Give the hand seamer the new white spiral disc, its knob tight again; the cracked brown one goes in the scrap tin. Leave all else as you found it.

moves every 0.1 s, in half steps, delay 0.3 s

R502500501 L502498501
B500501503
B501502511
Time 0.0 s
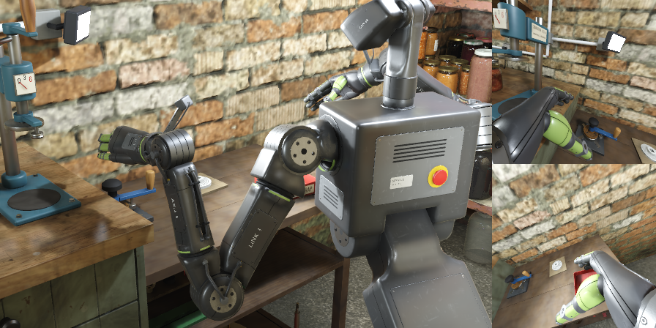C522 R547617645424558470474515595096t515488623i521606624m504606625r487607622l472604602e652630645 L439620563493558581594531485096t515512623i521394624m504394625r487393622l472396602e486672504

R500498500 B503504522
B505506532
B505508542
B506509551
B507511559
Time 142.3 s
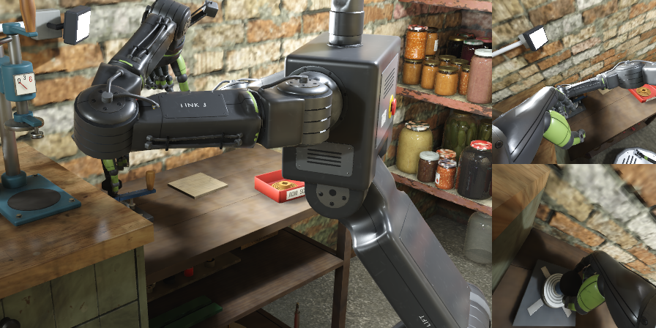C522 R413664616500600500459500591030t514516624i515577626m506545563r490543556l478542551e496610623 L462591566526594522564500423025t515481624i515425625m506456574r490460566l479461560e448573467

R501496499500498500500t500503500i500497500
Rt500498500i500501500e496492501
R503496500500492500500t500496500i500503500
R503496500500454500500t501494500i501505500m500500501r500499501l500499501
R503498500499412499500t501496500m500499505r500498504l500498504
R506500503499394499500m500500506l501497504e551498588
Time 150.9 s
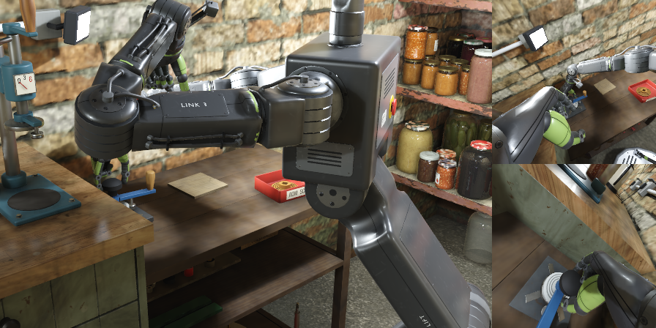C522 R413664616501600500432501427037t515510624i515582626m507543574r490540566l479539559e501604637 L462591566526594522564500423025t515481624i515425625m506456574r490460566l479461560e448573467

R504500501500566500500t501512498i501487497m500500498r500500497l501500498e539502554
R504500501499572501500t502519496i502479495m500500497l501500497
R506498500500570500500m500500497r500500497e526508525
R504498499500570500500t502520496i502477495m500500497r500500497l501500497e516520507
R504498499500572500500m500500497r500500497
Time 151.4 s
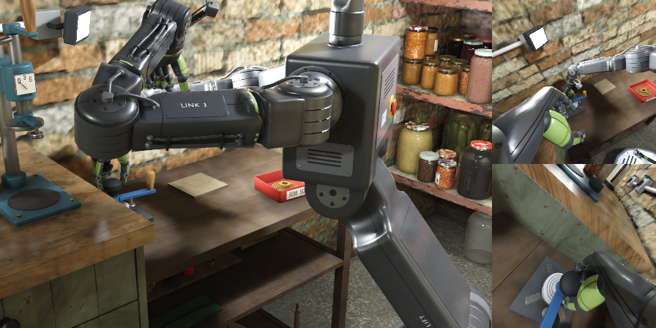C522 R413664616501600500420501440030t514515624i515577626m507543573r490540565l479539559e504605642 L462591566526594522564500423025t515481624i515425625m506456574r490460566l479461560e448573467

R504498499500578500500m500500497r500500497l501500498
R503498500500584500500t503519497m500500497r500500497l500500498
R503498500501594499500
R501498499501604499500m500500497r500501498l500501498
R501498499503612500500
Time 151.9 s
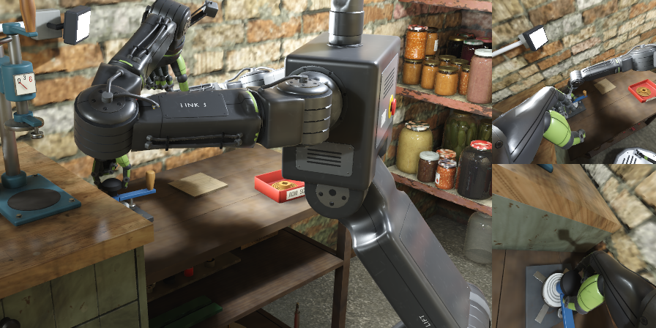C522 R413664616500600500400500504028t514517624i514577625m507543568r490540561l479539555e508607645 L462591566526594522564500423025t515481624i515425625m506456574r490460566l479461560e448573467

R503496500503612500500t502518497i503480496r500501499
R504496498501580499500t501509499i502491499e455488420
Rt500500499i500501500m500500501r500499501l500499501
R504496498501474499500t500498500i499503500
R503498500500424500500t501495500i499504500
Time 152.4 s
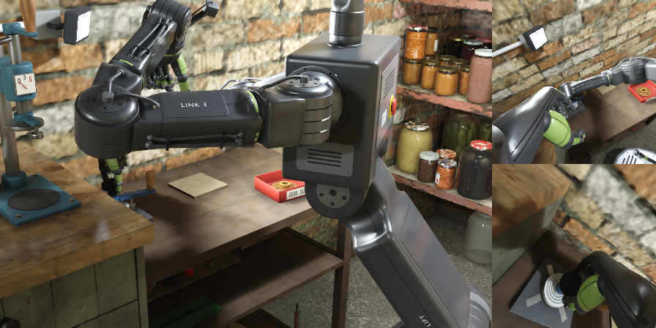C522 R413664616500600499446500584029t515516624i514577625m507543564r491541558l479540552e498611627 L462591566526594522564500423025t515481624i515425625m506456574r490460566l479461560e448573467

R504498501500396500500t500494501i500504500m500500504r500500502l500500502e550502587
R504498501500390500500t501496500i501503500m500500506r500500502l501499502
R504498501500396500500t500499500i501501500m500500506r499501504l500501504
R503498500499406501500m500500505r499501504l500500503e525480546
R501496501499414501500l500500503
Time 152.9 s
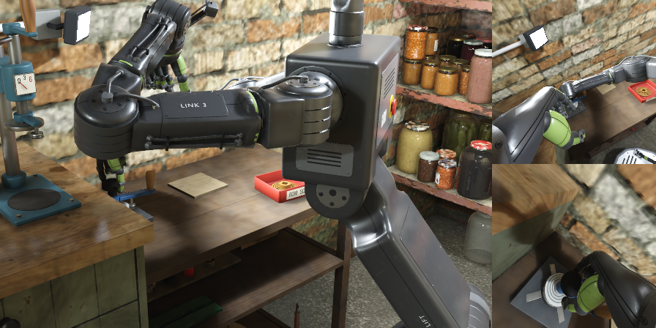C522 R413664616500600500422500562036t515512624i514582625m507543566r491539559l479539554e502610635 L462591566526594522564500423025t515481624i515425625m506456574r490460566l479461560e448573467

R500496503500422500500r500500502l500500502
R500496503500426500500r500500502l500500502
R499494501499428501500
R500496503500428500500
R501498501500428500500
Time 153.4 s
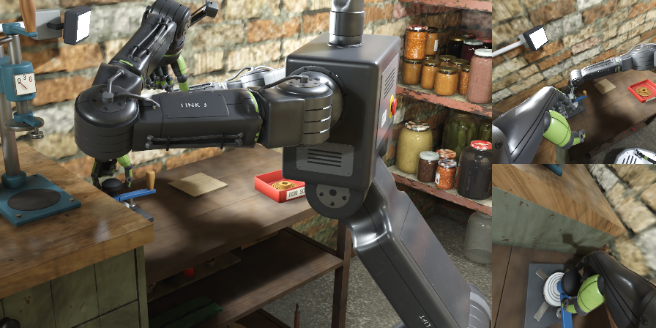C522 R414664616501600501402501481038t515510624i515583625m507543574r490540564l479539558e508606646 L462591566526594522564500423025t515481624i515425625m506456574r490460566l479461560e448573467

R501498499500430500500t500504500i500495500
R503498497499454501500t500512500i500488500
R503496497499486501500i500488500
R504498501503524500500t501501500i501498500
R504500501503554500500t501508499i502491499m500500499r500500499l501500499
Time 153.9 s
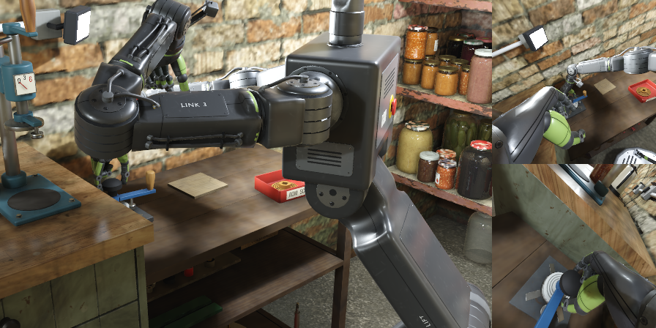C522 R413664616501600500435501424036t515511624i515582626m507543574r490540566l478539560e500605636 L462591566526594522564500423025t515481624i515425625m506456574r490460566l479461560e448573467

R506500503500568500500t502516497i502484496m500500497r500500497l501500497e541504553
R506500500499572501500t503519496i502480495e535506539
R506498497500574500500t503520496i502477495m500500497r500500497l501500497e526516519
R504498496500576500500m500500497r500500497l501501497
R503498497500578500500m500500497
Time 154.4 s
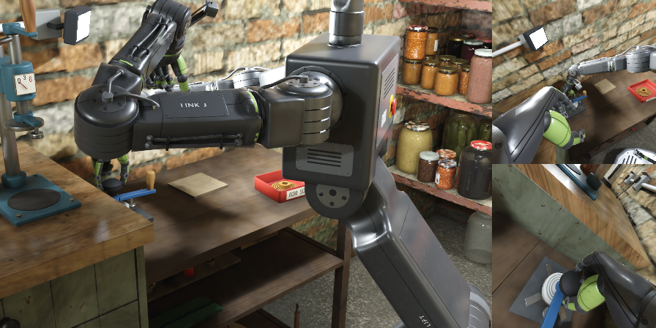C522 R413664616501600501418501443030t514516624i515578626m507543572r490540565l479539559e505606642 L462591566526594522564500423025t515481624i515425625m506456574r490460566l479461560e448573467

R503498497500582500500m500500497r500500497l500500498
R503498497500590500500m500500497r500501497l500500498
R503498497501600501500
R503498497503608500500m500500497r500501498l500501498
R500496497501612499500e443498406
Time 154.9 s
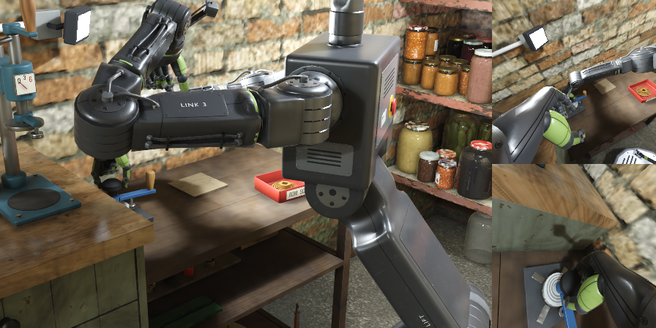C522 R413664616501600500401501512029t514517624i515578625m507543568r490540560l479540554e508609644 L462591566526594522564500423025t515481624i515425625m506456574r490460566l479461560e448573467

R500496497501598499500
R503496497503558500500t504520497m500501499r500501499l500501499
hold
hold
Rm500501499r499501499
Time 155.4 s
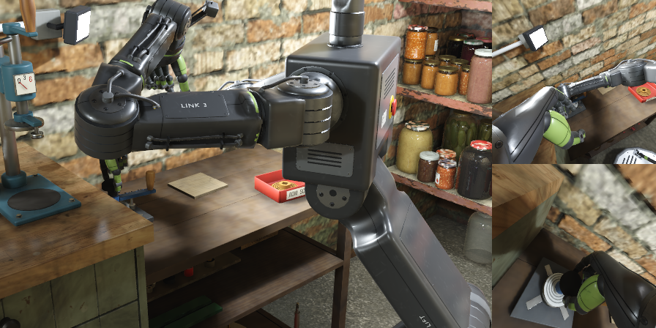C522 R413664616500600499452501588029t513516624i515577625m507543564r490541557l479541552e497611625 L462591566526594522564500423025t515481624i515425625m506456574r490460566l479461560e448574467

Rt502513498i501486498
Rt500503500i500497500m500499500r501500500
Rt500498500i500501500m500499501r501499501
Rt500496500i500503500
R501498499500486500500t500494500i500504500m500500501l500499501
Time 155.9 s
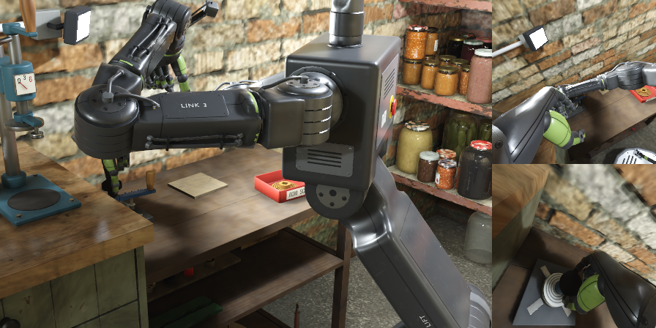C522 R413664616500600500459500591030t514516624i514578625m507545562r490543556l478541551e496611622 L462591566526594522564500423025t515481624i515425625m506456574r490460566l479461560e448573467

R501498501500444500500t501496500i501504500m500500505r499500503l500499504
R504500504500408500500m500500506r499499504l500499503e547504587
R506498506497392500500i501500500m500500506l501499506
R506498503497390500500i500499500m500500506r500499505
R504498501499400501500l501499504e534486554
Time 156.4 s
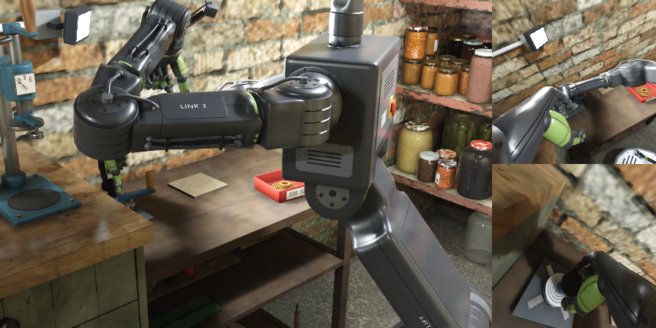C522 R413664615500600501436500577038t514511624i515583626m507544566r490541559l478540553e498611627 L462591565526594522564500423025t515481624i515425625m506456574r490460566l479461560e448574467

R503498500499410501500r500500504l500500502e516474538
R501496501500418500500m500500501l500500501
R500496503499424501500
R500496503499428501500
R500496503499428501500
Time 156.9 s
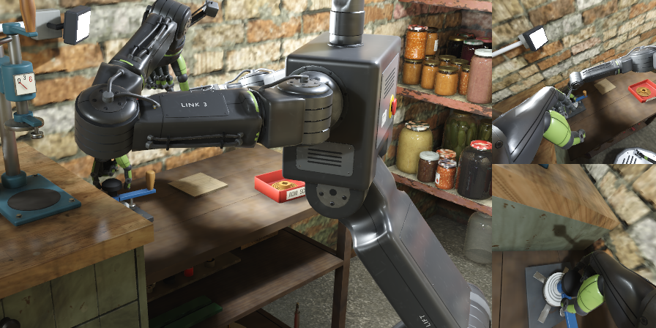C522 R413664615501600500400501494038t515510624i515583626m507544573r490540565l479539559e508608644 L462591566526594522564500423025t515481624i515425625m506456574r490460566l479461560e448573467

R501496501500428500500
R503498500500428500500
R503498497500442503500t500511500i500490500
R503498497500468503500t500512500i500488500
R503496500501504501500t500511500i500488500e497496506
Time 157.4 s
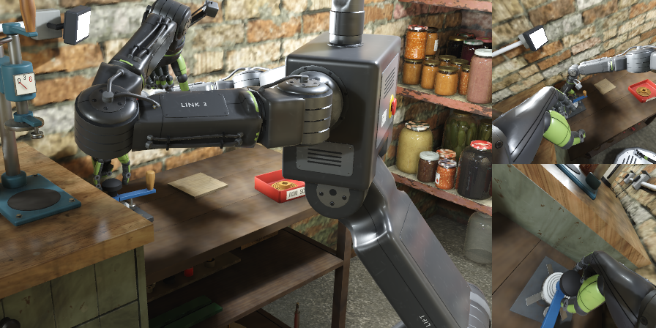C522 R413664616501600500426501433038t515510624i515583626m507544574r490540566l479539559e504606641 L462591566526594522564500423025t515481624i515425625m506456574r490460566l479461560e448573467

R503496503501540499500t500502499i501496499e529502542
R504498501500562500500t500511498i501490498m500500498r500500498l500500498
R504498501499570501500t501518497i502482496m500500497r500500497l501500497
R504498499499572501500t502520497i502479496m500500497e530514526
R503496497500572500500t502520496i502478495m500500497r500500497l501501497e521534504
